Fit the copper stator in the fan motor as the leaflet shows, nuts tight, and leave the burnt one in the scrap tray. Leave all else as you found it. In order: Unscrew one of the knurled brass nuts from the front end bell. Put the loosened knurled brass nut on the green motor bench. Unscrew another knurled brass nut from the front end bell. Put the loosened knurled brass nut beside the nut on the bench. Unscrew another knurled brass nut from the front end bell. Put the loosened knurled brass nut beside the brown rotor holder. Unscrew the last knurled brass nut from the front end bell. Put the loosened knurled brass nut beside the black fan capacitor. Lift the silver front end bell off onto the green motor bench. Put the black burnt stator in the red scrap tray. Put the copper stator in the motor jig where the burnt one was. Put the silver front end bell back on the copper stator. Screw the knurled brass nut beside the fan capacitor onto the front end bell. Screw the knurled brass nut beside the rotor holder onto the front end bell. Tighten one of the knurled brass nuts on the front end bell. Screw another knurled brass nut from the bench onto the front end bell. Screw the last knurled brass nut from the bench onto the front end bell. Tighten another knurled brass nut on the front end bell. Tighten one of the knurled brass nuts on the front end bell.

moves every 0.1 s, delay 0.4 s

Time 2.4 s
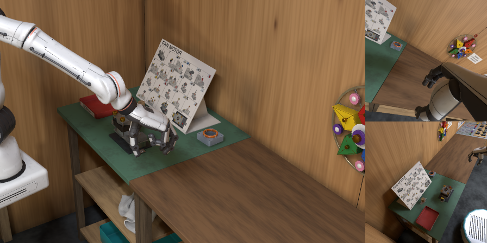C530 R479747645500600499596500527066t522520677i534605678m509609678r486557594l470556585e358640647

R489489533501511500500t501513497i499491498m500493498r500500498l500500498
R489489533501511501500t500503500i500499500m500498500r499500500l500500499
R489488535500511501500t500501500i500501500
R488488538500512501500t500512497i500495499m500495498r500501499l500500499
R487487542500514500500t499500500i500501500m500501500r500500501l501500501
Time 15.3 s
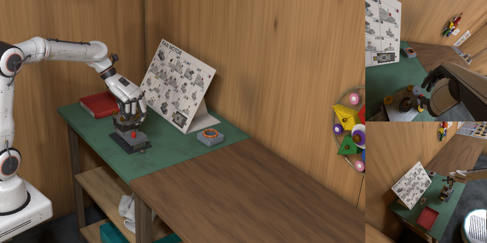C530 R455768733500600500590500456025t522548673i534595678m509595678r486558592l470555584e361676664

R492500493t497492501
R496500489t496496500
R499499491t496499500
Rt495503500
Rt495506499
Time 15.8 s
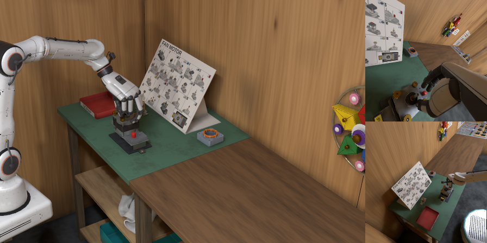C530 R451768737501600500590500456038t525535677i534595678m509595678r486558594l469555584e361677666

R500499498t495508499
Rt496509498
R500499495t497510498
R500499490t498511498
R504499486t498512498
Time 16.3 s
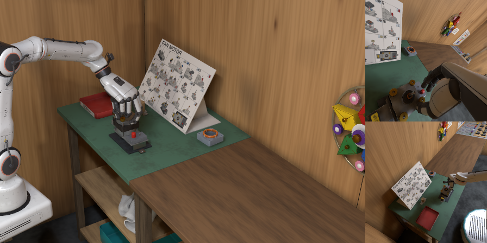C530 R450768734500600500590500455043t522530678i534595678m509595678r486558594l469555584e360676664

R508498486t499513497
R511498491t502513498
R511499497t504509498
R508500504t504504500
R505500509t502496501
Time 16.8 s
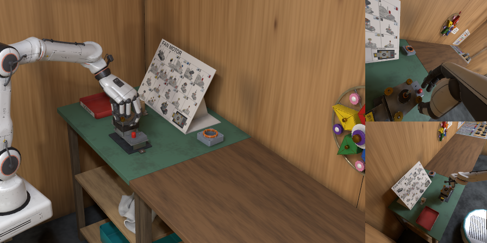C530 R450768730500600500590500456039t517534677i534595678m509595678r486558594l469555584e359676662

R502499512t502492502
R501499513t504489502
R497499513t505487503
R492500513t505484503
R488500510t504481504
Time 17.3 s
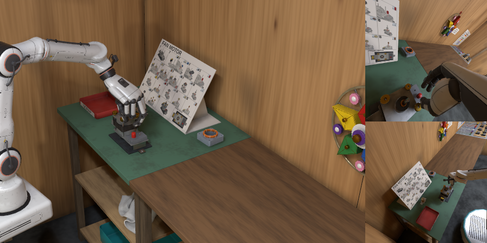C530 R455768731500600500590500456026t518548674i534595678m509595678r486558594l469555584e361676663

R486501503t500480504
R490500495t498489502
R495499489t498499500
R498499486t498507499
R498499487t498508499
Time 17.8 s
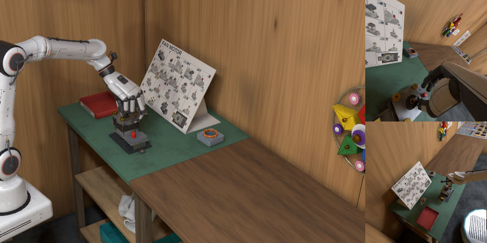C530 R453768737501600500590500456037t525536677i534595678m509595678r486558594l469555584e362677667

R501499487t497510498
R507499486t497512498
R511499489t498513497
R512499496t501514498
R509499505t503510498
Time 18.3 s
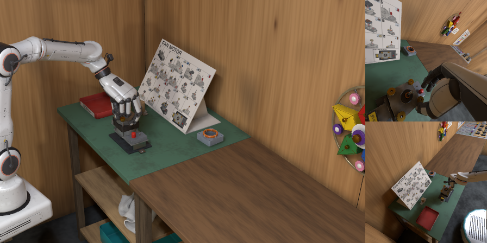C530 R450768732500600501590500456044t523529678i534595678m509595678r486558594l469555584e359676662

R506499510t504506499
R503499513t506501500
R501499514t506497501
R497500513t506492502
R493500512t504489503
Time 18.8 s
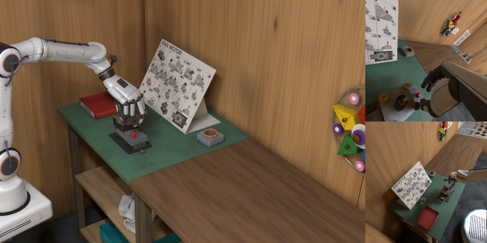C530 R454768730500600500590500456029t517545675i534595678m509595678r486558594l469555584e360676662

R490500509t502486504
R488500503t499484504
R491500495t497489502
R494500489t497493501
R497499486t497500500
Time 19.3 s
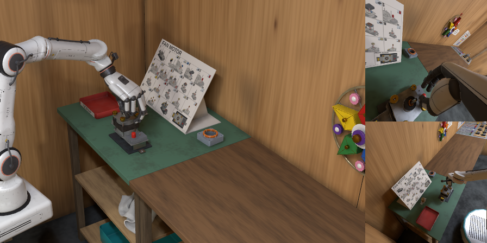C530 R454768737500600500590500456027t526546675i534595678m509595678r486558594l469555584e362677666

R499499486t496504499
R502499487t496507498
R507499486t496510498
R510499490t498512498
R511499497t501512498
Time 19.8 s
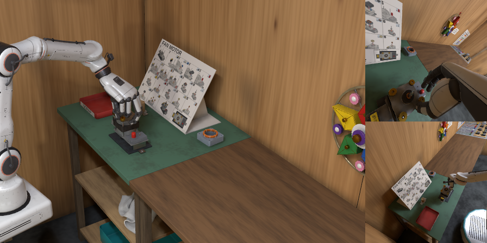C530 R450768733501600501590500455044t524529678i534595678m509595678r486558594l469555584e360676663

R509499505t503510498
R506499510
R504499513t506503500
R502498514t509498501
R498498515t511494503
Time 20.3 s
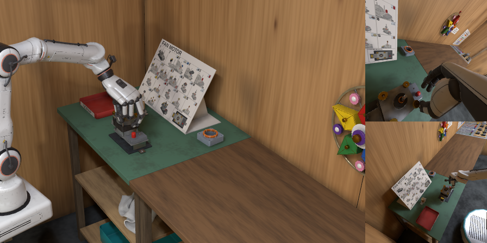C530 R453768729500600500590500456035t517539676i534595678m509595678r486558594l469555584e359676661

R493499515t509489503
R490501510t505486504
R489500502t501484503
R492499495t498491502
R494500490t497493501
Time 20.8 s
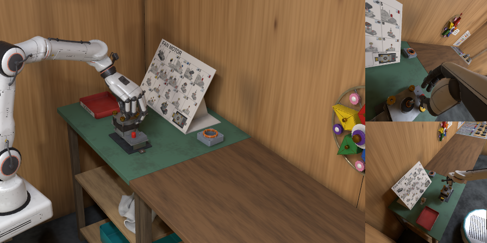C530 R455768735501600500590500456023t523551674i534595678m509595678r486558594l469555584e362677665

R497499490t496497500
Rt496501500
Rt495504499
Rt495506499
Rt495507499
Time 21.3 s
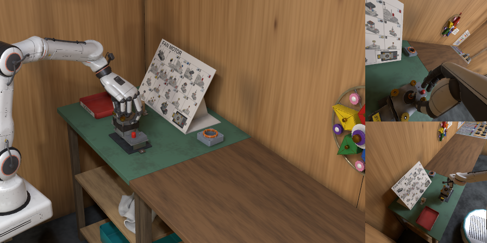C530 R450768735501600500590500456042t526531678i534595678m509595678r486558594l469555584e360676664

R500499496t496509498
R500499492t496510498
R502499488t497511498
R506499486t497512498
R510499488t500513498
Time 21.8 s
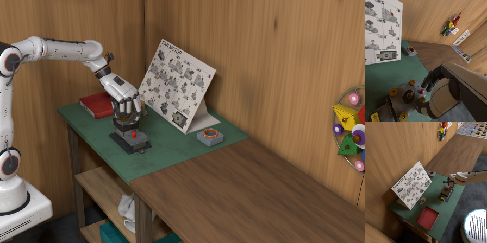C530 R450768734500600500589500455043t522531678i534595678m509595678r486558594l469555584e360676664

R511498494t503511498
R509498502t504506499
R506500508t503497501
R504500511t503494501
R502500513t505491502
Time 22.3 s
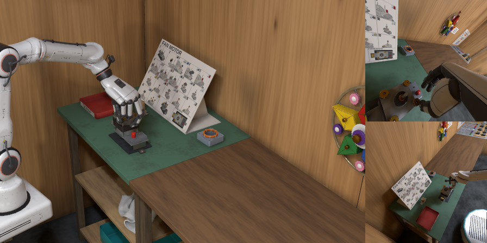C530 R452768729500600500590500456032t517542676i534595678m509595678r486558594l469555584e359676661

R499500514t508489503
R493500514t507486503
R489501512t505483504
R487501506t502480504
R489500497t498486502
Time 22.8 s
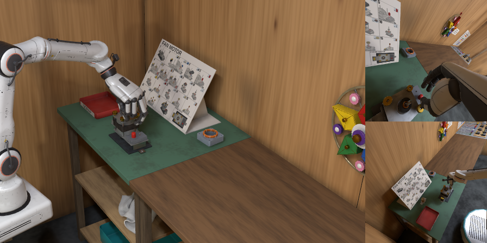C530 R456768733500600500590500456025t518548674i534595678m509595678r486558594l469555584e362677664

R493499491t499493501
R496499487t497504499
R498499487t497508499
R500500487t498509498
R505499487t497510498
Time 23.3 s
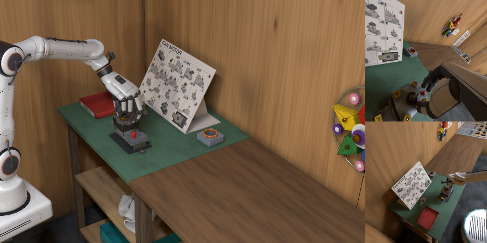C530 R451768736501600500590499456044t525529678i534595678m509595678r486558594l469555584e361677666

R509499488t497513498
R512499493t500514498
R510499501t503510499
R506499508
R503500512t503500500
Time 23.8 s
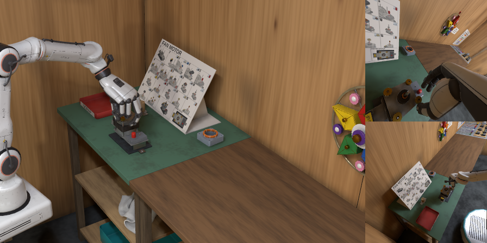C530 R451768730500600500590500456042t518531677i534595678m509595678r486558594l469555584e359676661

R502500513t504496501
R499500513t504491502
R494500512t502488502
R490501510t500487503
R489501503t497488502
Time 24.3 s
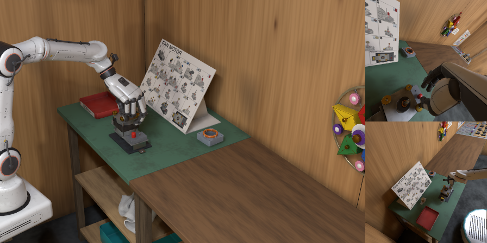C530 R455768732500600500590500456024t520549674i534595678m509595678r486558594l469555584e361676663

R491499497t497492501
R494499491t497496500
R496499487t498499500
R498499486t498502500
R501499487t498505500
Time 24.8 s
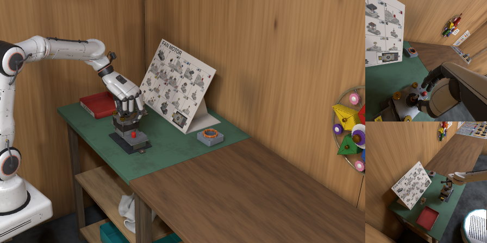C530 R452768737501600500590500455039t523535677i534595678m509595678r486558594l469555584e362677666

R505499487t499508499
R509500489t501509499
R510500495t503509499
R509499502t503506499
R506499509t504504499
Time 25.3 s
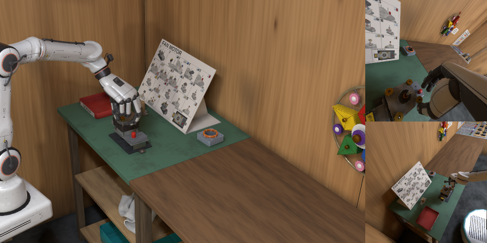C530 R450768731500600500590500456043t519531678i534595678m509595678r486558594l469555584e359676662

R504500512t504501500
R502499514t507497501
R499499515t508492502
R494500513t504489503
R490501510t501487503
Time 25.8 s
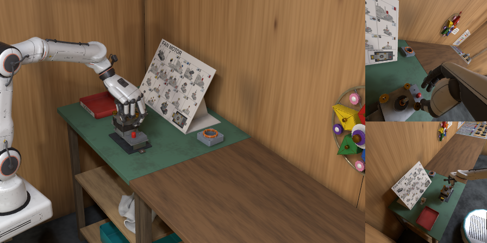C530 R454768730500600500590500456029t515545675i534595678m509595678r486558594l469555584e360676662

R489500504t498490502
R491499497t497494500
R494499491t497498500
R494500490500500500500t497503499
R487499498499500498500t498505499
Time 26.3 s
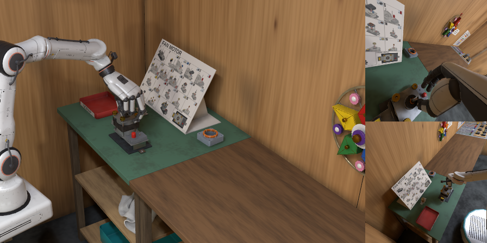C530 R453768737500600500590500455036t525538677i534595678m509595678r486558594l469555584e362677667

R483499504498500497500t498507499
R488499505499500498500
Rt500501500
hold
hold
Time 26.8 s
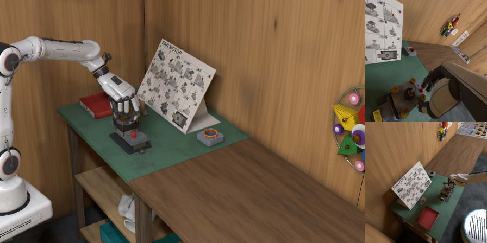C530 R447768735503600499590497456038t522536677i534595678m509595678r486558594l469555584e359676663

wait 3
R500499500
hold
hold
Rt500501500m500499500
Rt500505500i499496500m500495500
Rm500495500
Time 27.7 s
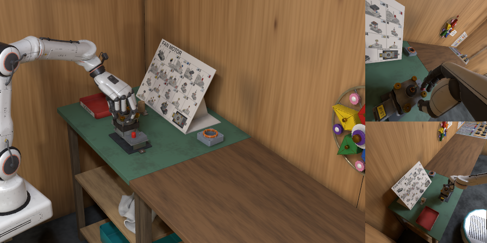C530 R446768736503600499589496455036t521538677i534595678m509595678r486558594l469555584e359676664

Rt500504500i500496500m500495500
Rt500504500i500496500m500495500
Rt500504500i500496500m500495500
Rt500504500i500496500m500495500
Rt500504500i500496500m500495500
Rt500504500i500496500m500494500
Rt499504500i500496500m500500499
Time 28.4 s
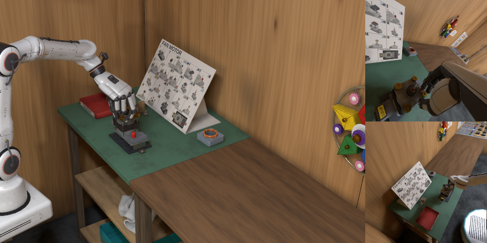C530 R446768737503600499589496455024t522544677i534590678m509588678r486558594l469555584e359676664

Rt499499500i500496500m500501499
Ri500495500
Rt501507498i499499499m500495498r500500499
Rt501515496i499496498m499492497r500500496l501501497
R499500499i499496498l501501496
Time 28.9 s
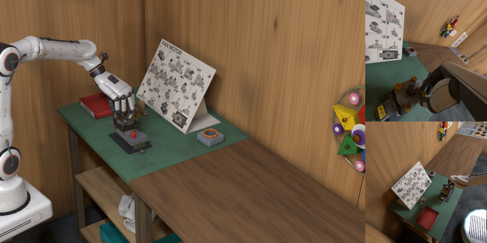C530 R446768736503600499589496455013t522549677i534583678m509583679r486558594l469555584e359676664

R499498499t501515496i499493498m500492497r500500496
R500495499r500500496l501501496
R500495499m500491497r500500496
Rt501515495i498493497r500501496l501501497
Rr500501496l500501497
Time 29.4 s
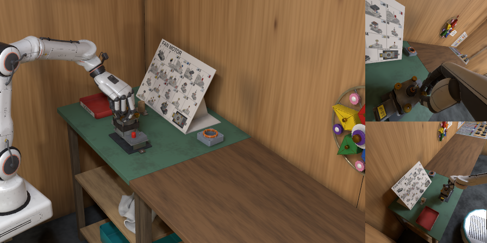C530 R446768737503600499589496455010t521551676i534582678m508583678r486558591l470556582e359676664

Rt501516494m499491496r500501496l500501497
Rr499501496l500501497
R500496499t501517494i499492497r499501497l500501497
R500492499m500490495r499501497
R500485499t501517494r500502498
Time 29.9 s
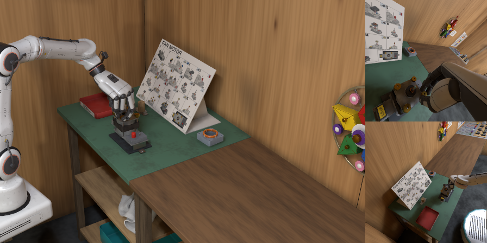C530 R446767737503600499589496455009t521551676i533581677m509583678r486558585l470558576e358676663

R501479500t501518494l500500499
R507473504
R516470510t501519494
R527478518t501520493i498491497m499489495
R536491525
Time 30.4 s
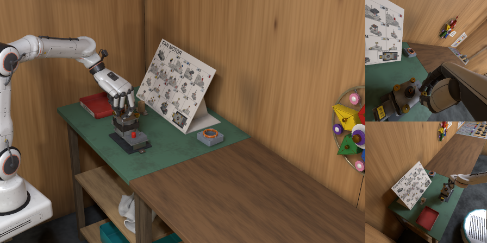C530 R446764737504600499589496455009t521552676i534581677m509582678r486560580l469559572e358676663

R541503528
R542507529
R540513528
R538520527
R532530521
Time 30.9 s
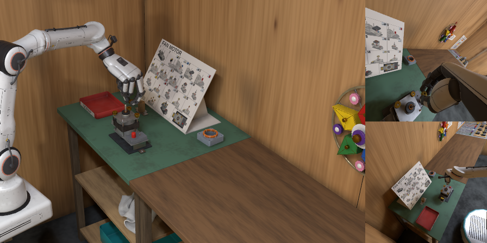C530 R457752744503600498589497455008t521552676i534581677m509582678r486561579l469559572e365678671

R523540515
R513546509
R505550504
R501548500
R499545499
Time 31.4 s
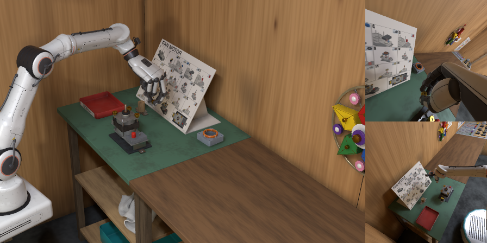C530 R478761759502600498589497455008t521552676i534581677m508582678r486561579l469559572e381691689

R499535499
R499525499
R499515499
R499509499
R499505498
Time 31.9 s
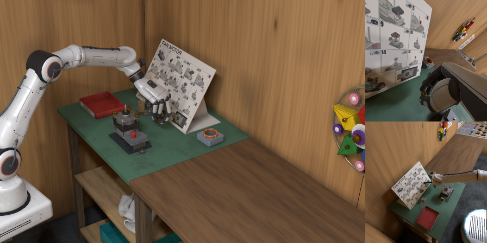C530 R481787761503600498590497456008t521552676i534581677m508582678r486561579l469559572e385696694

R500502499
hold
R500499499
Rt501518494i498493497
Rt501508498i499497499m500495498
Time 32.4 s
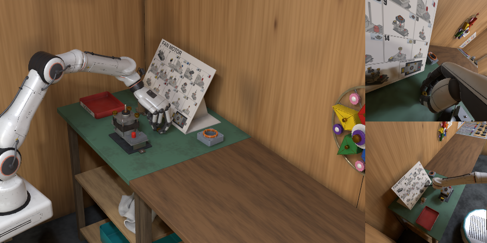C530 R481796761503600499589496455008t521552676i534581677m508582678r486561579l469559572e386698696

R500500499t500499500i500501500m500501500
hold
R500499499t500499500i500501500m500502500
R499498499t500498500i500502500m500502500
R499495499t500496500i500504500m500504500
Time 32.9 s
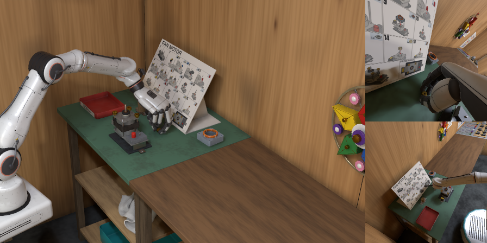C530 R481796761503600499589496455009t521551676i534581677m509582678r486561579l469559572e387698696

R500489499t500490500i500511500m500510500r500500504l501498505
R500481499t500490500i500511500r500498505
R498471499i500507501r500497510l501497508
R496463499r500499506l500499505
R490457498500501500500r500500505l500500504
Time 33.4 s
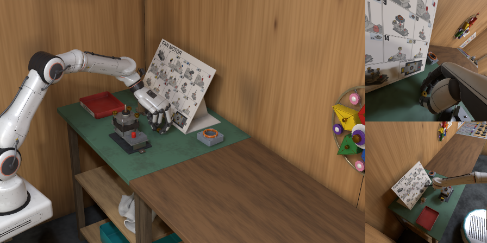C530 R481795761503600499589496455016t521548676i534584677m509586678r486561579l469559572e386698696

R483456498500502500500r500500503l501500502
R473460497500503500500r500500503l501500502
R464466497499504500500r500499502l501500502
R458473496499505501500r500499502l500500502
R456478496499505501500l500499502
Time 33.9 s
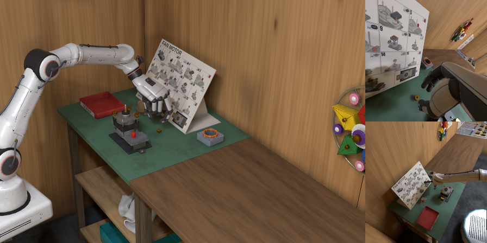C530 R479779761504600499589496455035t521538676i534595678m509595678r486559589l469556581e383694692

R459486496499504501500
R464497496500504501500
R478509497
R491516498
R498518499
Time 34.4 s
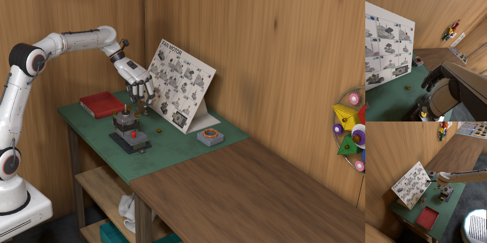C530 R460762760504600499585496448035t521538676i534595678m509595678r486557593l469556584e372686686

R500516499
R500509499
hold
hold
hold
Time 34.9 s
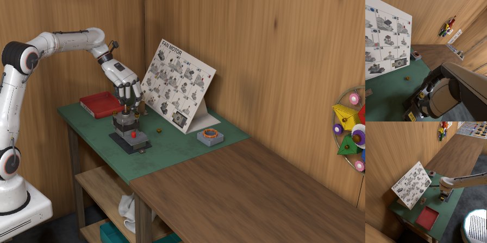C530 R450766759504600499584496445035t521538676i534595678m509595678r486557593l469555585e369684685

Ri500498500m500499500
Rt501504501i500494500m500495500
hold
Rt500505500i500494500m500495500
Rt500506500i500494500m500495500
Rt500506500i500494500m500495500
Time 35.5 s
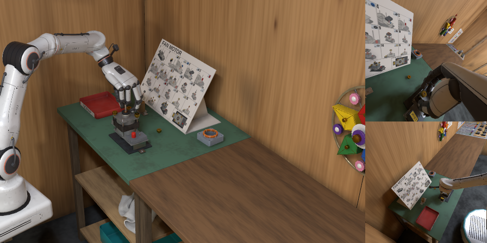C530 R450768759503600499584496445034t521538676i534593678m509595678r486557593l469555585e369685685

Rt500505500i500494500m500495500
Rt500505500m500495500
Rt500505500i499499499m500495500
Rt500505500m500495500
Rt501509497i499492498m500496498l501500499
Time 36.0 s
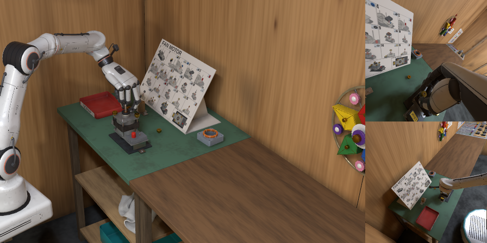C530 R450768759503600499584496445017t521547677i534584679m509586678r486557593l469555585e369685685

Rt502520493i498486496m500491495r500500496l501501496
Rt502524491i497484495m500489494
Rr500500496l501501496
R500499499t502524491i497485495m499489495r500500496l501501496
R500500499500495500500r500500496
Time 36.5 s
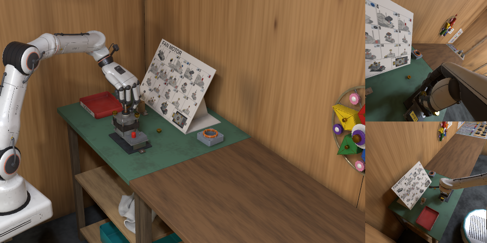C530 R450768759503600499584496445010t522551677i534582679m509582678r486557593l470555584e369685685

R500500499500487500500r499501496l500501497
R500500499500481500500r499501496l500501497
R500500499500480500500
R500500499500481500500t500525490r500501496l500501497
R500500499500480500500t500528489i495483493m500489494l500501497
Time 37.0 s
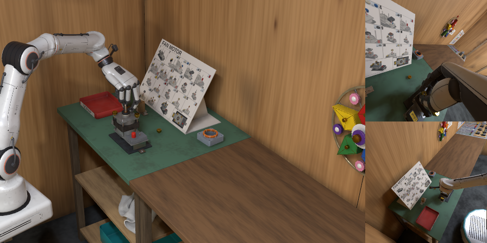C530 R450769759503600499587496450007t522552676i535581679m508581678r486557586l470557578e369684685

R500500500501480500500t499531487i495481492m500488494r500502498
R500499500501480500500t498533486i494479492m500488494r500502499
R499499501501481500500t496532487r499502499
R500499501501480499500t499533486i495480492m500487493r499502499
R500499501501480499500m500487494
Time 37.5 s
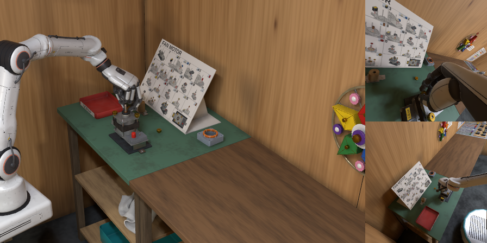C530 R450769759503600499599497485006t526553676i535582679m508579677r486559581l469559573e364680675

R499499501500480500500
R499499501500480500500
R499499501501481500500
R499499501501487500500
R500499501501494500500
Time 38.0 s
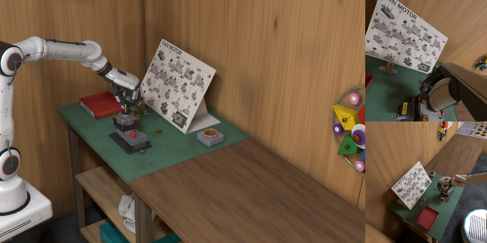C530 R450769759504600500598496521005t527553676i535581679m508578677r485561580l469559572e361677666

hold
hold
R501498501500501501500t501530488i495483494m500487494
R503498501500501502500t500514495i498492497m500494497
R506498502499500502500t500500499i501500500m500501500
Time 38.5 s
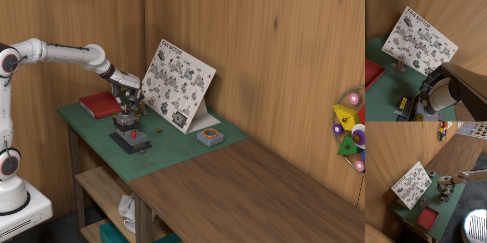C530 R450769759504600501590496544006t525553676i535581679m508579677r485561580l469559572e359676661

R509497503499501502500t500500499i500501500
R512497504500508502500t500501499i500503500m500503500
R515498503500514500500t500503499i500504500m500503500
R514499497500517499500t501506498i500505500m500504500
R512500491500518499500t499506498i499510500m500510501r500497504l501498505
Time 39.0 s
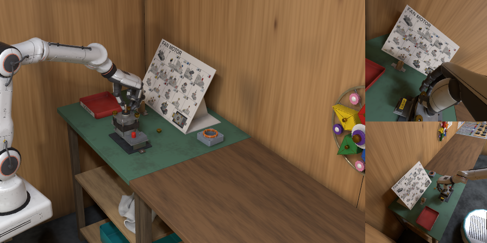C530 R451769759501600500590499543010t525548677i536580678m507579677r485561580l469559572e360676662

R514500489500518500500t497506497i499511500m501512501r501496506l500498504
R515500490500516500500t496509497r500499507l501498508
R514499496500510499500t497512496i499503500m501505500r500499505l501499506
R510498504t501513497l500500504
R503499509t504510498r500500503l500500502
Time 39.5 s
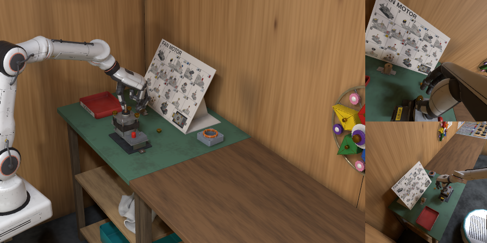C530 R456768758500600501598500518037t525531679i535590678m507588677r486559582l469558575e363677667

R497499512r500500503l501500502
R494499512t506501500r500500503l501500502
R493499512500501500500t508495502r500500503l501500502
R490499509t506491503l500499501
R487501505t503488503r500500502
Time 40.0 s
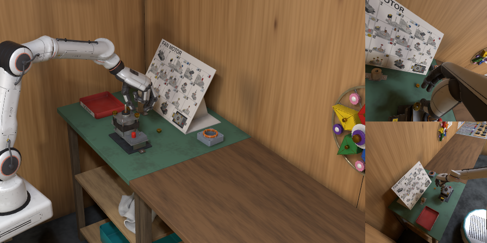C530 R461768758500600500600500507029t516545674i534595678m509595678r486558590l469556582e367679671

R487501500t502485504
R490501494t499486504
R497500489t497491502
R502499488t497500500
R503499491t497503499
